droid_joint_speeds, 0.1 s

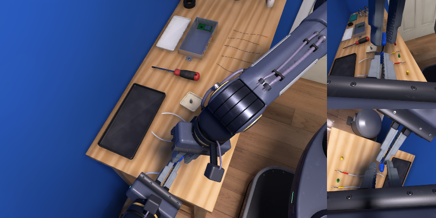R joints -26 45 38 72 -50 68 132, 490 153 242, 36 24 -90, 81 39 43, 20. L joints 38 38 34 80 31 81 50, 506 171 206, -5 -95 -32, -93 16 -34, 5. Torso joints 431. Camera 391 322 811, 29 -41 -86, -90 -42 -11

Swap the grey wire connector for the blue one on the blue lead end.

[0.18, 0.09, 0.32, 0.05, -0.24, 0.08, -2.07, 0.82, 0.00, 0.00, 0.00, 0.00, 0.00, 0.00, 0.00, 1.00, 0.001]
